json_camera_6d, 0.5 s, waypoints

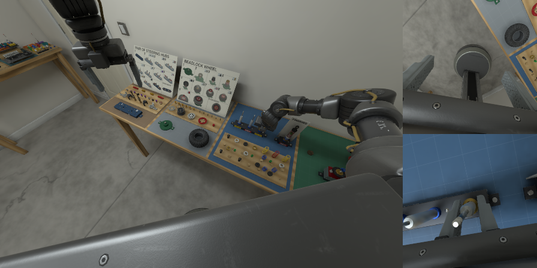R 383 -39 852, 20 21 96, 88 38 -27, 25. L -264 -160 437, 0 58 81, 98 -16 11, 110. Base. Camera 723, 0 -58 -82
{"right": {"position": [0.383, -0.039, 0.852], "rotation": [0.424, -0.899, 0.107, 0.883, 0.384, -0.270], "gripper": 0.025}, "left": {"position": [-0.264, -0.160, 0.437], "rotation": [-0.197, -0.798, 0.569, 0.980, -0.161, 0.114], "gripper": 0.110}, "base": [0.000, 0.000, 0.000]}

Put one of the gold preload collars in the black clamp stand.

{"right": {"position": [0.382, -0.034, 0.857], "rotation": [0.421, -0.901, 0.104, 0.885, 0.383, -0.265], "gripper": 0.036}, "left": {"position": [-0.264, -0.160, 0.436], "rotation": [-0.197, -0.798, 0.569, 0.980, -0.161, 0.114], "gripper": 0.110}, "base": [0.000, 0.000, 0.001]}
